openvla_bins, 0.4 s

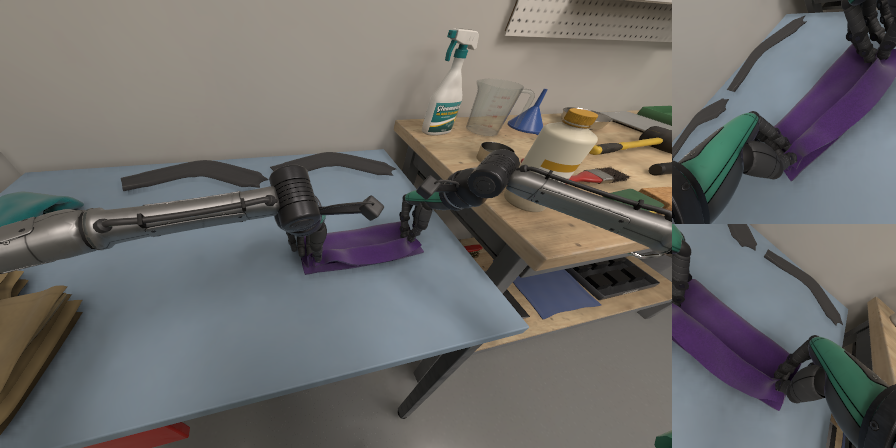R 160 22 570, -13 81 58, -38 -58 72, 0, tips 12 37 125, 21 51 126, 9 53 126, -13 47 121, -28 49 109. L -42 59 518, -2 79 61, 1 61 -79, 0, tips 21 -39 124, 21 -56 127, 4 -50 124, -12 -47 122, -27 -49 109. Base. Head -14 30. Camera 1222, 5 -74 -67

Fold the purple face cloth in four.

127 126 127 132 127 127 134 125 73 145 130 169 136 127 157 132 129 149 127 128 149 128 128 127 127 130 128 128 142 122 181 145 129 87 135 128 96 132 128 105 128 128 107 129 128 128 128 128 128
